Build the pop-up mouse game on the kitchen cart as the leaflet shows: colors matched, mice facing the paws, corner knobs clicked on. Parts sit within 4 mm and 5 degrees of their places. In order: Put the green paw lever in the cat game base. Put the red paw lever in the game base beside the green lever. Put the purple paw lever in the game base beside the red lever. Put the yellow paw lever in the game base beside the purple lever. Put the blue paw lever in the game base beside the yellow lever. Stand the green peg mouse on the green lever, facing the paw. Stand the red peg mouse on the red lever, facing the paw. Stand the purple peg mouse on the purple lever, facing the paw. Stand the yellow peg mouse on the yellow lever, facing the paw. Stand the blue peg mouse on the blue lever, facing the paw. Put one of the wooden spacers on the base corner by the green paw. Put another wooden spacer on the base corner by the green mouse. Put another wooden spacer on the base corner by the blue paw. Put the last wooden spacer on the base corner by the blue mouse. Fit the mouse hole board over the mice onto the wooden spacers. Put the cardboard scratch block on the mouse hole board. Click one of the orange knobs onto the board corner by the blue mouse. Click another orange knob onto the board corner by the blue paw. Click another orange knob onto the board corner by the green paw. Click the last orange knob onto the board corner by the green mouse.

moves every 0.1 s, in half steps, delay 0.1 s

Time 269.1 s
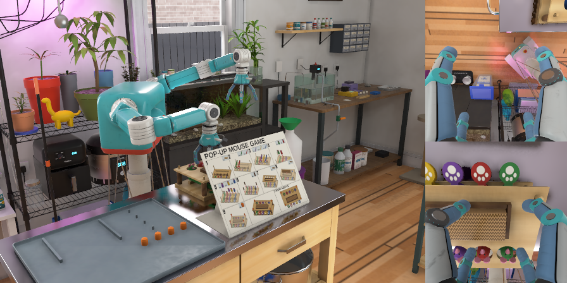C517 R492645640501600500400501505094t500447623i554500623m500554623r446500623e429598605 L536601760500600500491500400126t500573623i573500623m500427623r427500623e489570811

R420498427
R420498427
R420498427
R423506427501500501500
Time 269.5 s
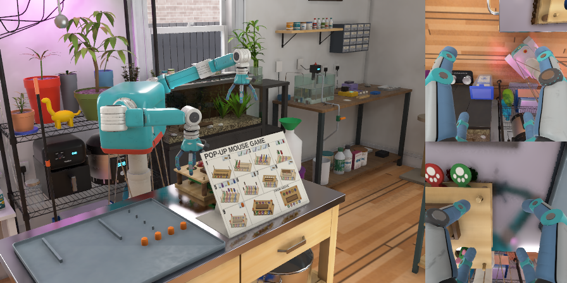C517 R475645624501600500400501505094t500447623i554500623m500554623r446500623e406583602 L536601760500600500491500400126t500573623i573500623m500427623r427500623e489570812

R423516427
R423526430
R429536429
R447538421
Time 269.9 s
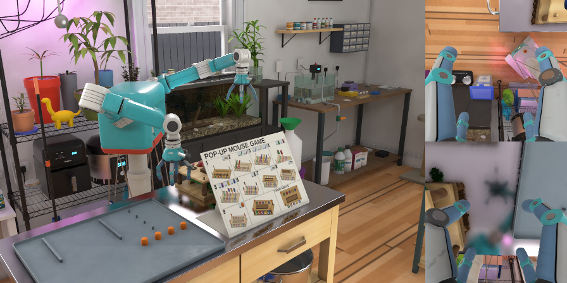C517 R459651608500600500400500505094t500447623i554500623m500554623r446500623e393567608 L536601760500600500491500400126t500573623i573500623m500427623r427500623e489570812

R467536410
R488530402
R506522399499500501500
R519516397
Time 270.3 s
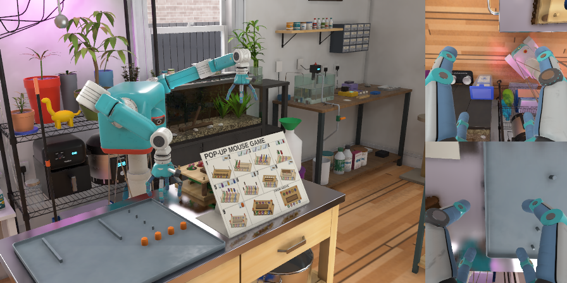C517 R456658587500600500400500505094t500447623i554500623m500554623r446500623e395571606 L536601760500600500491500400126t500573623i573500623m500427623r427500623e489570812

R525514399
R528514399
R528518402
R521522419
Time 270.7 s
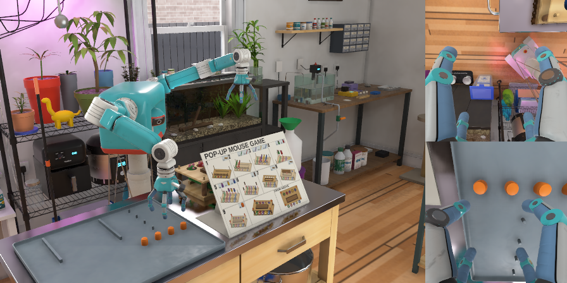C517 R462662565500600501400500505094t500447623i554500623m500554623r446500623e404587601 L536601760500600500491500400126t500573623i573500623m500427623r427500623e489570812

R515524441
R509514468
hold
hold
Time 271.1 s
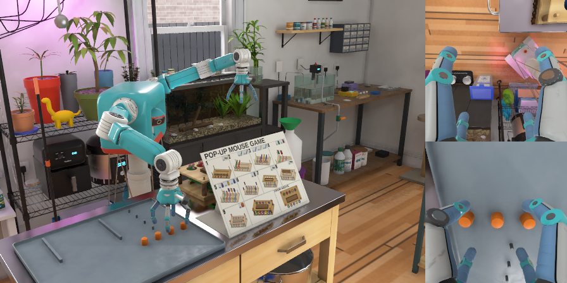C517 R464666557500600501400500505094t500447623i554500623m500554623r446500623e410595601 L536601760500600500491500400126t500573623i573500623m500427623r427500623e489570812

hold
R496502499t500504500i496500500m500495500r504500500
R496506499t500505500i495500500m500494500r505500500
R497508500i495500500r505500500
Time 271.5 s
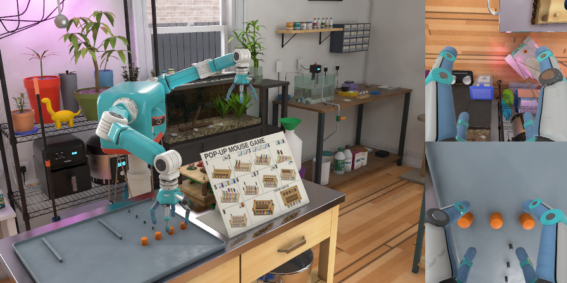C517 R464666557500600500400500505088t500449623i551500623m500550623r449500623e410595601 L536601760500600500491500400126t500573623i573500623m500427623r427500623e489570812

R499508501i495500500m500494500r505500500
R499508501t500502500i495500500m500495500r505500500
R499506499i495500500m500495500r505500500
R499506499t500502500i495500500m500495500r505500500
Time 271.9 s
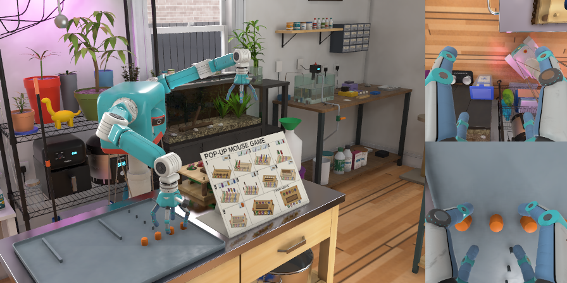C517 R464669557500600500400500505079t500452623i546500623m500545623r454500623e410596601 L536601760500600500491500400126t500573623i573500623m500427623r427500623e489570812

R497506500t500504500i495500500m500495500r505500500
R497508500t500505500i495500500m500495500r505500500
R499508501t500505500i495500500m500495500r505500500
R499508501t500505500i495500500m500495500r505500500
